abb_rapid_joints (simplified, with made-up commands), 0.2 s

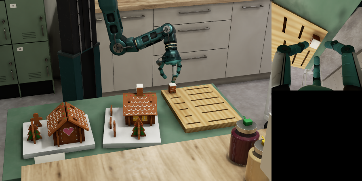R joints -28 4 112 -34 -101 -116, 396 110 114, -2 8 -100, -68 73 7, 50, tips 0 -33 152, 29 17 153, -29 17 153. Torso joints 811. Base. Camera 1235 -1546 1030, -47 74 -47, 84 53 -1
MoveAbsJ [-27.6,3.6,112.3,-34.3,-100.7,-115.6], v10, fine, tool0;
g_MoveTo 49.8;
Set_thumb [0.0,-33.3,152.3];
Set_index [28.7,16.6,152.6];
Set_middle [-28.6,16.5,152.6];
Set_torso [811.0];
Set_base [0.0,0.0,0.0];

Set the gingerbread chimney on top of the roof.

MoveAbsJ [-31.7,4.0,108.1,-38.8,-98.3,-114.5], v100, fine, tool0;
g_MoveTo 50.3;
Set_thumb [0.0,-33.6,152.8];
Set_index [28.9,16.9,152.9];
Set_middle [-28.8,16.9,152.7];
Set_base [0.2,0.0,0.0];
